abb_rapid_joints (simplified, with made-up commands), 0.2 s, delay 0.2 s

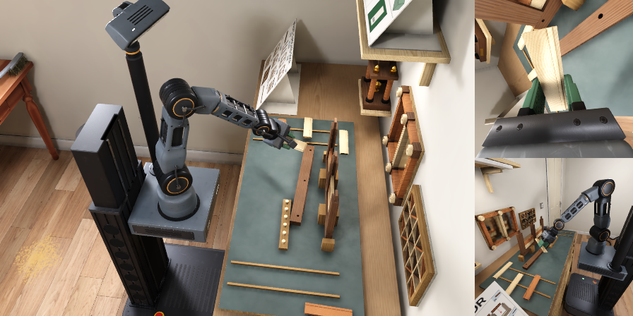R joints -33 5 128 15 8 49, 437 257 169, 51 38 -77, -33 -74 -59, 35. Torso joints 502. Base. Camera 477 -956 1322, -13 68 -72, 99 16 -3
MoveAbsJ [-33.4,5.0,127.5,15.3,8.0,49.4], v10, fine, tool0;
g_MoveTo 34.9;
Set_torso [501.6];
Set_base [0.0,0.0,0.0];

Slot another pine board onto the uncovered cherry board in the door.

MoveAbsJ [-31.4,2.5,129.2,27.4,-17.9,53.6], v300, fine, tool0;
g_MoveTo 25.0;
